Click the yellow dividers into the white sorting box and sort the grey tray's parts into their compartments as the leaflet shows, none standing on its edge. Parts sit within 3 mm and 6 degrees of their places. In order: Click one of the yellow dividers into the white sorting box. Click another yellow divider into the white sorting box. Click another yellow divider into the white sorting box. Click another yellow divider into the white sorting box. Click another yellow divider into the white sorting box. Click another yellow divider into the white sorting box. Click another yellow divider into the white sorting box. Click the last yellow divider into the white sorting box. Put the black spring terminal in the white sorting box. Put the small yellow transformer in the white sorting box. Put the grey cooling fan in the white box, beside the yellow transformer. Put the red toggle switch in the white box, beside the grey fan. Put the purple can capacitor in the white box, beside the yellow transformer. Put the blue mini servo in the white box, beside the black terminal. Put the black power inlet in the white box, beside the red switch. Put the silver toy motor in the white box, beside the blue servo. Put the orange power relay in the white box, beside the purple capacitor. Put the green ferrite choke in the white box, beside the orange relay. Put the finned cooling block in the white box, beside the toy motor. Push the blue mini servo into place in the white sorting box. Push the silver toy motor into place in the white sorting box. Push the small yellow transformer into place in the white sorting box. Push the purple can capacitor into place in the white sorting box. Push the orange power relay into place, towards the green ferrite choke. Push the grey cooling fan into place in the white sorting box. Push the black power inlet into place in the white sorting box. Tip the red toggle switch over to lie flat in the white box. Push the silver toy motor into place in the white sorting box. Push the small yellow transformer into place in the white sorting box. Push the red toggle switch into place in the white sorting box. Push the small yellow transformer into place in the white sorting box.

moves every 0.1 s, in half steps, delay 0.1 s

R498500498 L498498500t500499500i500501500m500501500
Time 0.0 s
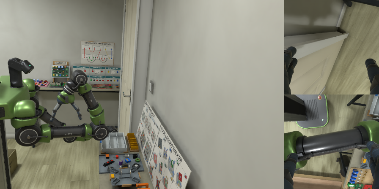C518 R406633534500600500592500540126t500425646i512574647m488574647e447658553 L468777676544588519419548465126t500575645i512426647m488426647e378714637

L490504504500502500500t500497501i500502501m500502501
L478512509498504500500t500493503i500505502m500505502
R498498500 L461522516496506500500t500497501i500502501m500502501
L451528518494510502500t500492502i500506502m500506502
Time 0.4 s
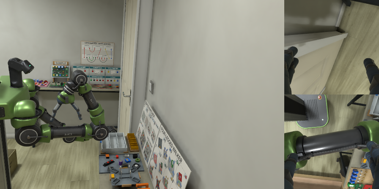C518 R406633534500600500592500540126t500425646i512574647m488574647e447658553 L465779678544588517419547466124t500570647i512429648m488429648e376716638

L441532518494512502500t500502499i500499499m500499499
L435534513494514502500t500493502i500506502m500506502
L430538507494518502500t500502498i500500498m500500498
L428538501492520502500t500497501i500502501m500502501
